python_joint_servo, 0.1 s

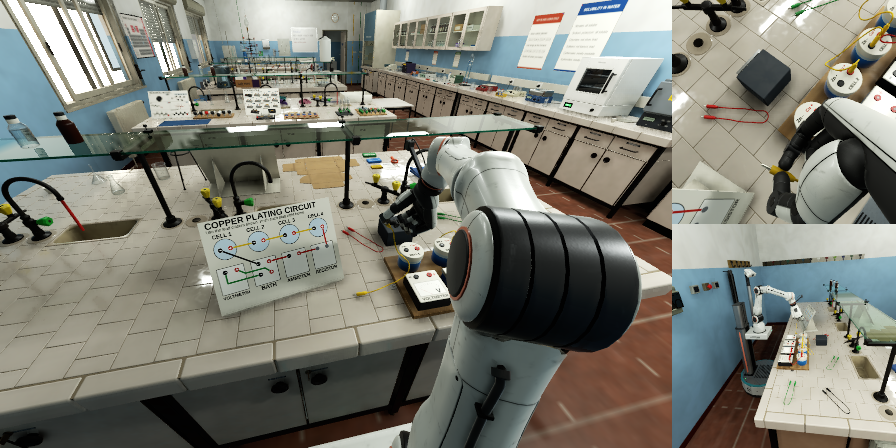R joints 25 8 95 -6 73 33, 620 -132 1137, 19 67 -72, 31 -74 -60, 0, tips 25 51 155, 27 76 157, 9 64 89, -15 61 79, -31 59 72. Torso joints 516. Base. Camera 28 140 1599, 80 -15 -59, -18 -98 0
arm.servo_j([0.431, 0.132, 1.661, -0.100, 1.271, 0.571])
arm.gripper.move(0.000)
arm.move_thumb(0.025, 0.051, 0.155)
arm.move_index(0.027, 0.076, 0.157)
arm.move_middle(0.009, 0.064, 0.089)
arm.move_ring(-0.015, 0.061, 0.079)
arm.move_little(-0.031, 0.059, 0.072)
torso.move(0.516)
base.move(0.000, 0.000, 0.000)

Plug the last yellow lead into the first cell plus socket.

arm.servo_j([0.517, 0.171, 1.668, 0.022, 1.339, 0.757])
arm.move_thumb(0.026, 0.059, 0.151)
arm.move_index(0.028, 0.067, 0.152)
arm.move_middle(0.009, 0.064, 0.088)
arm.move_ring(-0.014, 0.061, 0.079)
arm.move_little(-0.030, 0.059, 0.073)
